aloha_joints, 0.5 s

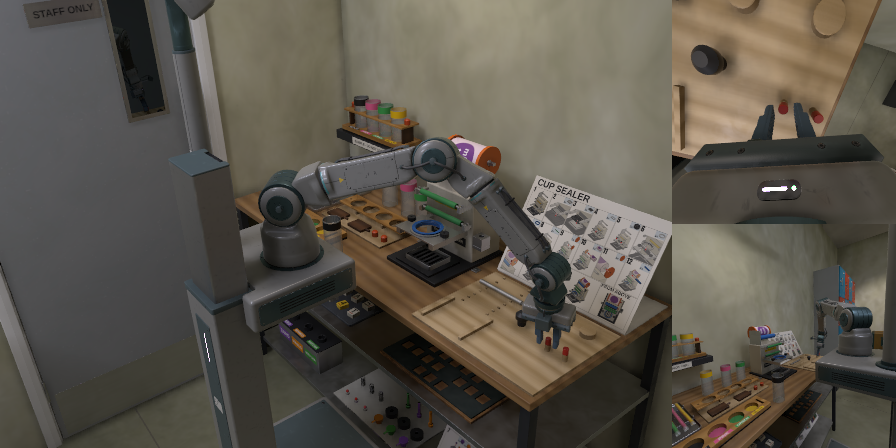R joints 45 68 -19 71 41 46 -102, 458 -502 803, 19 7 -98, 34 -94 0, 28. Torso joints 589. Base. Camera -618 -1255 1785, 49 75 -46, 82 -57 -7
[0.784, 1.195, -0.328, 1.233, 0.719, 0.807, -1.776, 0.25, 0.589, 0.000, 0.000, 0.000]

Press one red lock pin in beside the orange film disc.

[0.776, 1.158, -0.334, 1.251, 0.706, 0.826, -1.767, 0.00, 0.589, 0.000, 0.000, 0.000]
